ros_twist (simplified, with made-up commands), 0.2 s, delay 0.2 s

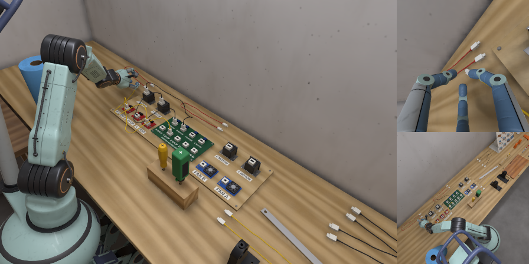R 553 367 917, 80 27 -53, -52 -12 -84, 27, tips 0 -22 147, 18 10 147, -19 11 147. Base. Camera -105 -660 1679, 55 48 -69, 68 -73 4

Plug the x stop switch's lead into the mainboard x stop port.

twist: {linear: {x: 0.005, y: 0.003, z: -0.017}, angular: {x: -0.01, y: -0.01, z: 0.01}}
gripper: {position: 0.026}
thumb: {thumb_x: 0.000, thumb_y: 0.000, thumb_z: 0.000}
index: {index_x: 0.000, index_y: 0.000, index_z: 0.000}
middle: {middle_x: 0.000, middle_y: 0.000, middle_z: 0.000}
cmd_vel: {linear: {x: 0.000, y: 0.000}, angular: {z: 0.00}}
